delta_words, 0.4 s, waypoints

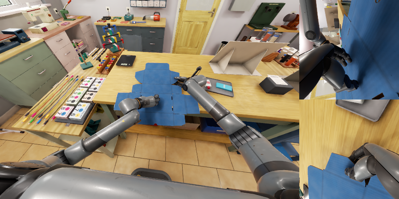R 206 498 631, -71 15 69, 44 85 27, 0, tips 18 46 122, 25 64 124, 6 59 124, -13 57 120. L 8 536 436, 8 62 78, -99 11 2, 52, tips 17 -13 123, 27 -81 124, 6 -81 125, -16 -81 121. Base. Head 7 50. Camera 562, 0 77 64, 100 0 0

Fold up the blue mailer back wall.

R up 1 ccw 1 tipleft 1t501505498i499496499m500498499r500500501 L down 20 away 1 tipaway 0 close 1t501500500i500500500m500500500r500500500 B500500499
